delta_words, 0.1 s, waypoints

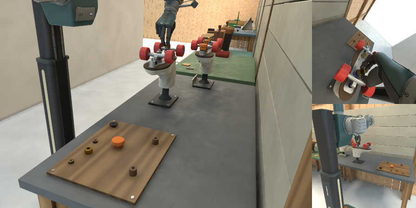R 61 167 1080, 0 100 0, -36 0 -93, 12, tips 9 34 123, 24 62 125, 4 59 124, -10 43 56, -22 41 51. Base. Camera 1199, 2 40 92, 100 -5 0

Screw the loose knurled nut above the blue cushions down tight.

R right 1 up 1 near 1 tipaway 0 close 11t517538480i496478490m502485492r500499500l501499501 B500499500
